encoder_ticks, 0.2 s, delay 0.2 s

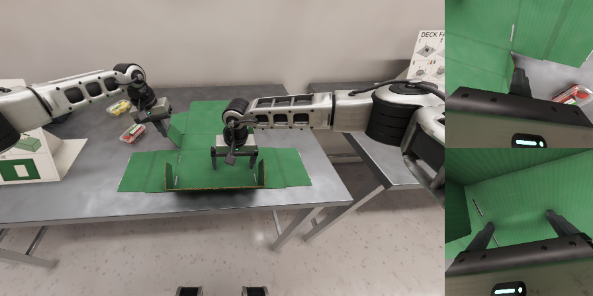R joints 82 15 -105 81 -95 72 -114, 458 -37 15, 0 0 -100, -3 100 0, 110. L joints 79 34 -89 64 -85 75 -149, 558 198 67, 1 -21 -98, -4 98 -21, 0. Torso joints 427. Base. Head 0 48. Camera 115 0 479, 67 0 -74, 0 -100 0
2979,2221,851,2971,964,2865,750,110,2950,2430,1035,2776,1076,2907,351,0,427,0,0,2048,2047,2595

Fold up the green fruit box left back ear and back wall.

2960,2214,843,2949,957,2848,738,110,2969,2270,978,2709,1001,2942,467,0,426,0,0,2048,2047,2595
